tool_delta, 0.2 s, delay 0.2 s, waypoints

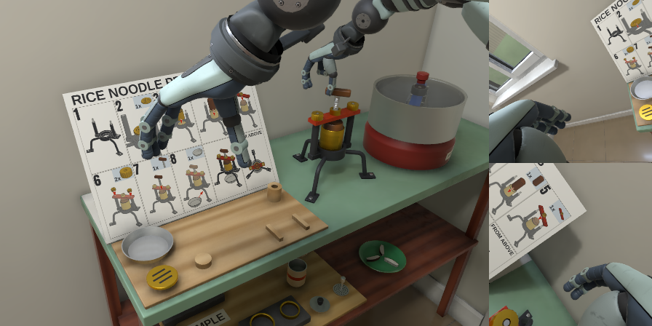R 177 356 928, 0 100 0, -64 0 77, 48, tips 8 12 104, 20 72 106, 5 73 105, -8 34 56. L -44 228 401, 0 100 0, 95 0 -32, 81, tips 13 10 103, 18 -89 104, 3 -89 105, -11 -90 102. Base. Camera 582, 1 52 86, 100 -2 0

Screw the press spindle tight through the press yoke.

R513495482500500499494t504494501i500487500m500486500r500500500 L502500500500500500500 B500500500
